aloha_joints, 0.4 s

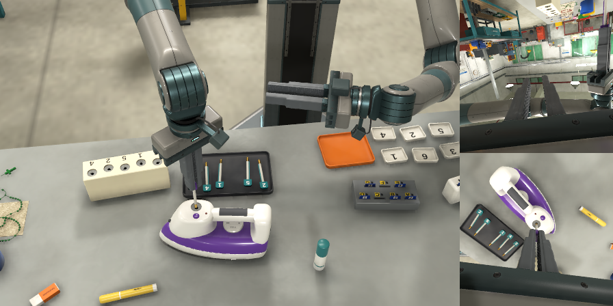R joints 100 23 -114 48 -70 82 -18, 799 -291 1067, -1 -1 -100, 63 -78 0, 5. L joints 47 14 -41 85 116 -60 -63, 616 -128 1143, -15 -99 -1, 99 -15 0, 24. Torso joints 798. Camera 1455 -178 1916, -65 -4 -76, -3 100 -2
[0.820, 0.247, -0.715, 1.482, 2.030, -1.053, -1.108, 0.18, 1.743, 0.405, -1.996, 0.837, -1.217, 1.426, -0.310, 0.04, 0.798]

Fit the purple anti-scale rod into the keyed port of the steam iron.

[0.820, 0.247, -0.715, 1.482, 2.030, -1.053, -1.108, 0.18, 1.725, 0.407, -1.997, 0.840, -1.224, 1.408, -0.309, 0.00, 0.798]
